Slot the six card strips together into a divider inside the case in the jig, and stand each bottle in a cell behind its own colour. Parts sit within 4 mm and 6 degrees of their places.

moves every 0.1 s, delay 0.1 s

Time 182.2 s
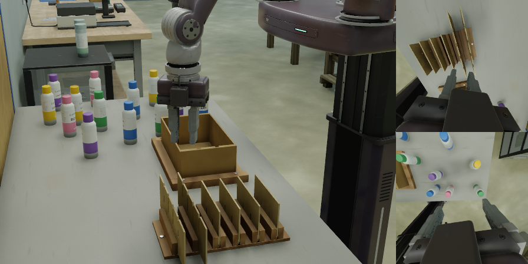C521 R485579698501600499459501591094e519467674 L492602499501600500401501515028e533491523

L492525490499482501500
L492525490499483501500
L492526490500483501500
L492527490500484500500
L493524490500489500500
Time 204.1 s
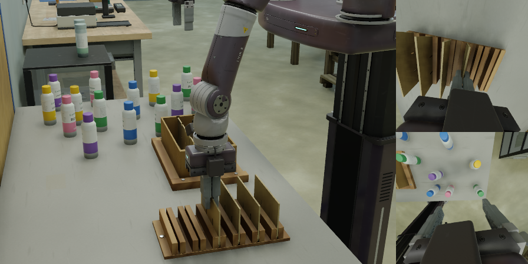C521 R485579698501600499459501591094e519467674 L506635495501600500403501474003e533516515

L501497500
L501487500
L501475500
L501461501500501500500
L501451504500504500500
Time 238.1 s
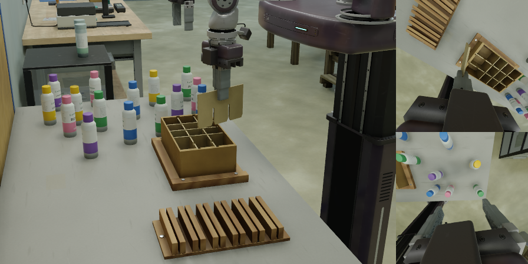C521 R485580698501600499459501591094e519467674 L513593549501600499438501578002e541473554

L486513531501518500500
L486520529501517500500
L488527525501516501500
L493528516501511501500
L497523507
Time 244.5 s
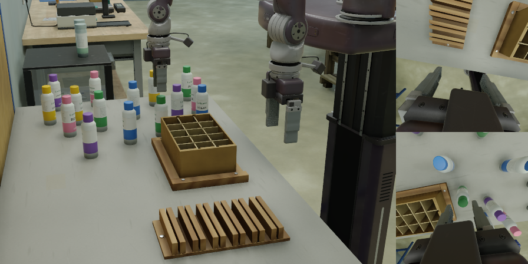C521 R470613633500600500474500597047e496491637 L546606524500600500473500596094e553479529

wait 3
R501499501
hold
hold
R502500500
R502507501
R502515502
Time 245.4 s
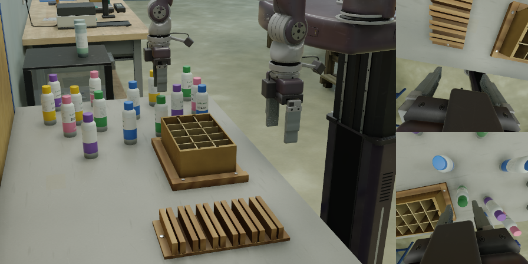C521 R471614633500600500474500597047e496491637 L546606524500600500473500596094e553479529

R502519502
R501518501500500500500
R501514501
R501509500
hold
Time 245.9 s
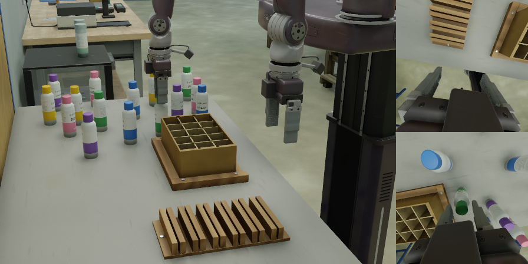C521 R471623634501600500474500597047e493499637 L546606524500600500473500596094e553479529

R501500500
hold
R501499500500500500460
R501499500500500500460
R501499501500500500460
R501499501500500500490
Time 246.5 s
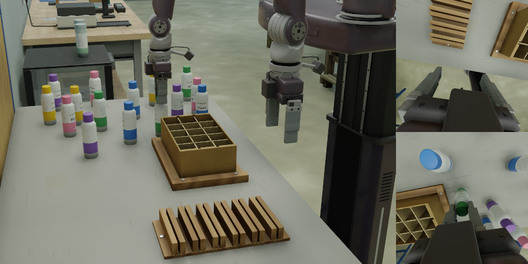C521 R471624634501600500474500597027e492500637 L546606524500600500473500596094e553479529

R501493500500500500490
R501483500500500500490
R502470498
R505458494
R508453488500500500500
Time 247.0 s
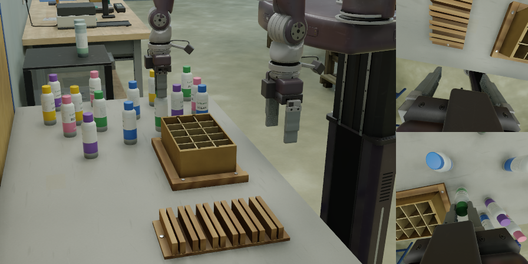C521 R471617634500600500474500597026e495494637 L546606524500600500473500596094e553479529

R512454480
R517460471
R521469463
R523479458499500500500
R525487455
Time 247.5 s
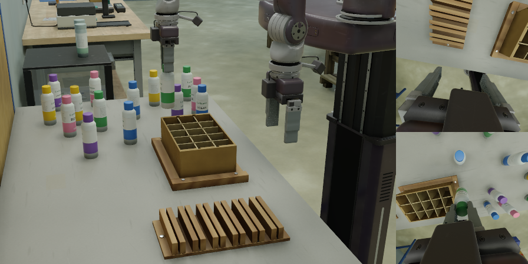C521 R478595621500600501474499597026e508475630 L546606524500600500473500596094e553479529

R526492454
R526496454
R527500455
R526504456
R521508464
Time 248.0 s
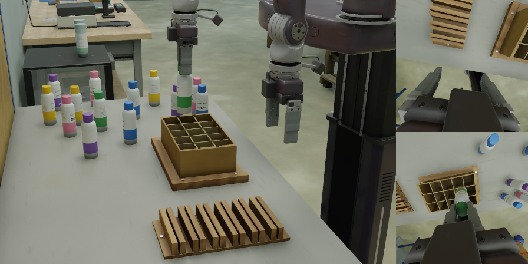C521 R492591597499600501474499597026e518472616 L546606524500600500473500596094e553479529

R514512476
R507511488
R503505496
hold
hold
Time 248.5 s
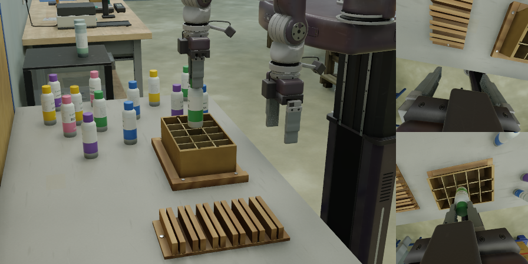C521 R498596585500600500474499597026e520476608 L546606524500600500473500596094e553479529

hold
hold
R501506503
R501513506500500499500
R501515505
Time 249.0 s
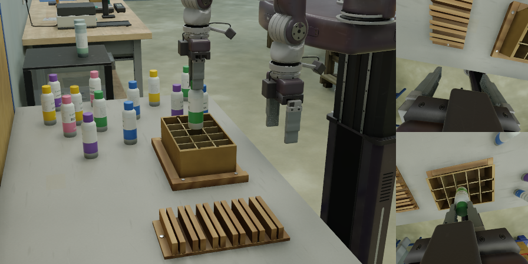C521 R498598586500600500474500597026e519477607 L546606524500600500473500596094e553479529

R501515502
R502521501
R501528501
R501533501
R501533501
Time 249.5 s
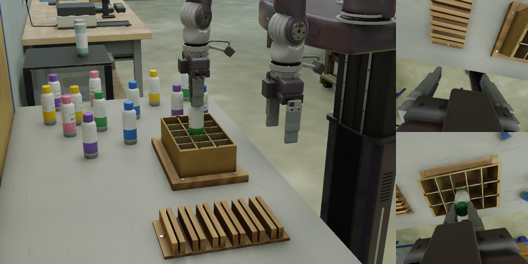C521 R498609587501600500474500597026e515486604 L546606524500600500473500596094e553479529

R501525501
R501516501
R501509501
R501505501
hold
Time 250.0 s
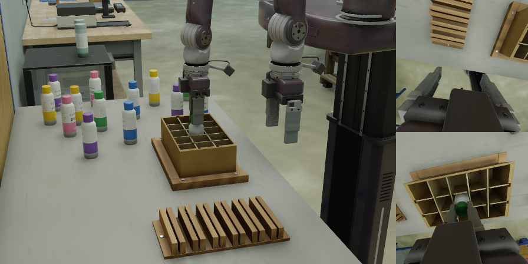C521 R498622587501600500474500597026e512498601 L546606524500600500473500596094e553479529

hold
hold
R501500501500500500510
R501500501500500500508
R501500501
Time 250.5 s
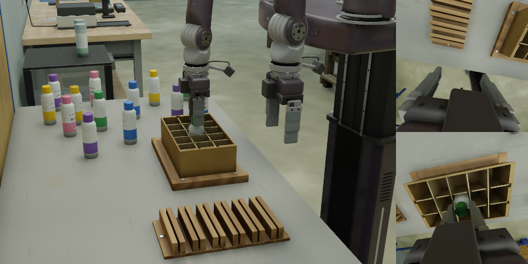C521 R499623587500600500474500597036e512498600 L546606524500600500473500596094e553479529

hold
R501494501
R501485501
R498478503
R492477507
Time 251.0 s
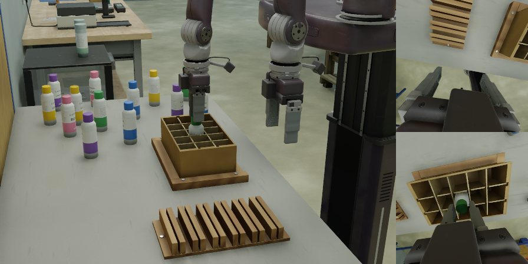C521 R499620587500600500474500597034e513495601 L546606524500600500473500596094e553479529

R482480513
R470485521
R462489527501500500512
R459493529
R459495530
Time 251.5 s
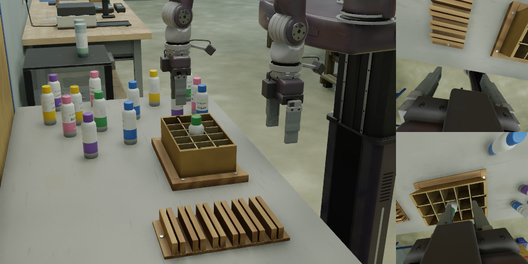C521 R484610596501600500474500597046e507488610 L546606524500600500473500596094e553479529

R459497529
R459499529
R459500530
R459501529
R460504528
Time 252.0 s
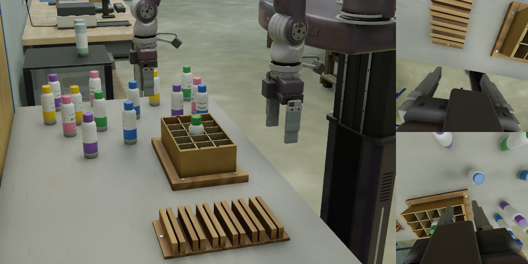C521 R461609611501600500474500597046e496492623 L546606524500600500473500596094e553479529

R467507524
R478510516
R489509509
R496504504
hold
